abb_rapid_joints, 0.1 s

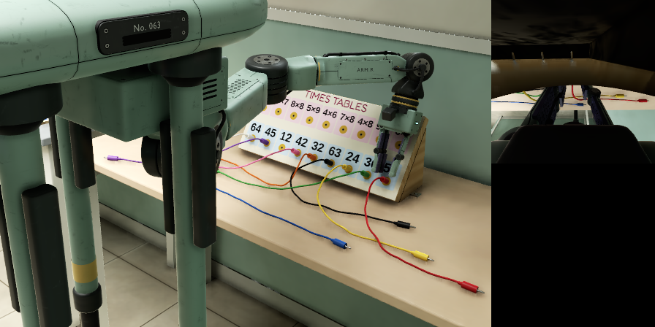R joints -20 96 91 63 -109 -106 -43, 784 -127 94, -32 1 -95, -2 -100 0, 26. Torso joints 614. Base. Camera -395 -631 636, 72 57 -40, 63 -77 3
MoveAbsJ [-20.1,96.2,90.9,62.8,-108.7,-105.8,-43.4], vmax, fine, tool0;
g_MoveTo 25.9;
Set_torso [614.4];
Set_base [0.0,0.0,0.0];

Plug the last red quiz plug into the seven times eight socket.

MoveAbsJ [-19.9,98.7,89.3,70.6,-107.9,-105.2,-40.7], vmax, fine, tool0;
